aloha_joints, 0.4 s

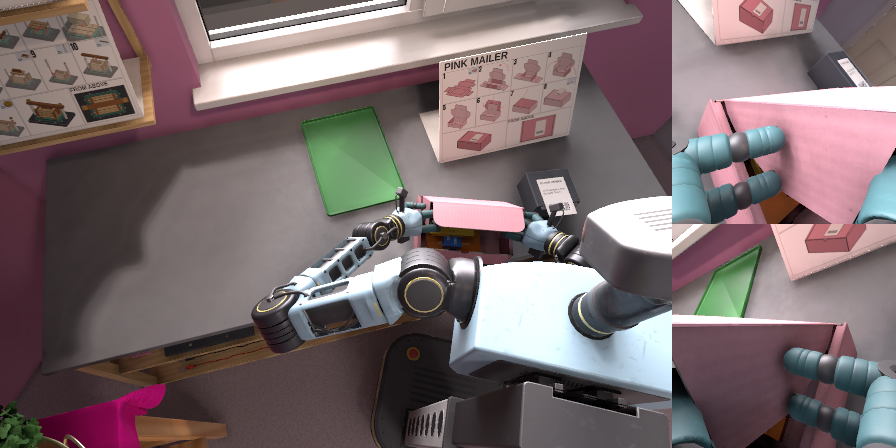R joints 5 37 -50 122 -163 34 -46, 406 18 892, 55 68 -48, 49 -73 -48, 3, tips 19 -11 109, 19 8 107, -19 10 107, -19 -9 109. L joints -48 57 6 128 -90 15 -106, 379 211 894, 66 -60 -45, -33 -77 54, 3, tips 19 12 109, 19 -7 104, -19 -9 106, -19 11 110. Torso joints 740. Base. Camera -185 318 1956, 41 10 -91, 23 -97 -1
[-0.835, 0.989, 0.098, 2.239, -1.562, 0.254, -1.854, 0.03, 0.019, 0.012, 0.109, 0.019, -0.007, 0.104, -0.019, -0.009, 0.106, -0.019, 0.011, 0.110, 0.091, 0.641, -0.877, 2.125, -2.846, 0.590, -0.797, 0.03, 0.019, -0.011, 0.109, 0.019, 0.008, 0.107, -0.019, 0.010, 0.107, -0.019, -0.009, 0.109, 0.740, 0.000, 0.000, 0.000]

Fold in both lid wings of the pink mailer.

[-0.827, 0.976, 0.084, 2.232, -1.546, 0.246, -1.895, 0.00, 0.019, 0.007, 0.105, 0.019, -0.005, 0.103, -0.019, -0.006, 0.105, -0.019, 0.004, 0.103, 0.050, 0.628, -0.845, 2.118, -2.848, 0.567, -0.836, 0.00, 0.019, -0.007, 0.106, 0.019, 0.006, 0.107, -0.019, 0.006, 0.107, -0.019, 0.000, 0.099, 0.740, 0.000, 0.000, 0.000]
